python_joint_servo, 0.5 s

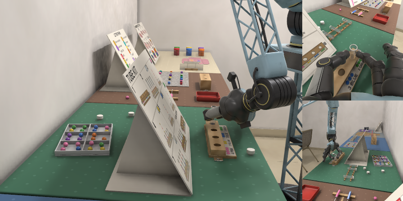R joints -14 58 31 117 -67 87 -88, 508 115 54, 9 -87 -49, -99 -10 0, 14, tips 0 -19 176, 30 95 176, 0 18 178, -30 95 176. Torso joints 499. Base. Camera 1054 1055 402, -31 -91 -27, -95 32 1
arm.servo_j([-0.245, 1.005, 0.534, 2.040, -1.168, 1.526, -1.540])
arm.gripper.move(0.014)
arm.move_thumb(0.000, -0.019, 0.176)
arm.move_index(0.030, 0.095, 0.176)
arm.move_middle(0.000, 0.018, 0.178)
arm.move_ring(-0.030, 0.095, 0.176)
torso.move(0.499)
base.move(0.000, 0.000, 0.000)

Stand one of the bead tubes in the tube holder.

arm.servo_j([-0.247, 1.012, 0.530, 2.037, -1.172, 1.522, -1.536])
arm.gripper.move(0.000)
arm.move_thumb(0.000, -0.015, 0.174)
arm.move_index(0.030, 0.094, 0.176)
arm.move_middle(0.000, 0.011, 0.175)
arm.move_ring(-0.030, 0.094, 0.176)
